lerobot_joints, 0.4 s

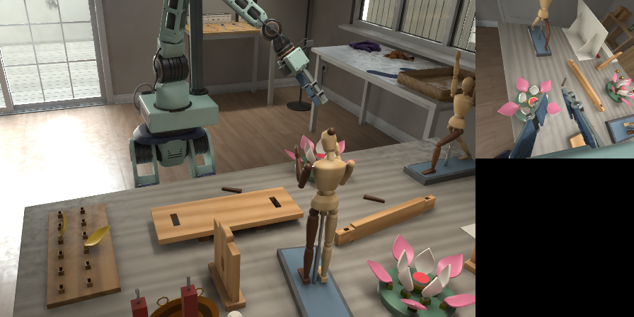R joints -10 9 42 120 -30 14 -14, 400 419 304, 43 48 -76, 89 -12 43, 37. Torso joints 374. Base. Camera 1578 -352 790, -82 33 -46, 37 93 2
{"j1.pos": -10.4, "j2.pos": 9.3, "j3.pos": 41.5, "j4.pos": 120.2, "j5.pos": -30.2, "j6.pos": 13.9, "j7.pos": -13.8, "grip.pos": 27, "t1.pos": 374.4, "forward.pos": 0.0, "left.pos": 0.0, "turn_left.pos": 0.0}

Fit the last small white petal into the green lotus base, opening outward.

{"j1.pos": -12.5, "j2.pos": 2.5, "j3.pos": 36.9, "j4.pos": 127.4, "j5.pos": -34.2, "j6.pos": 3.0, "j7.pos": -7.7, "grip.pos": 29, "t1.pos": 374.4, "forward.pos": 0.0, "left.pos": 0.0, "turn_left.pos": 0.0}
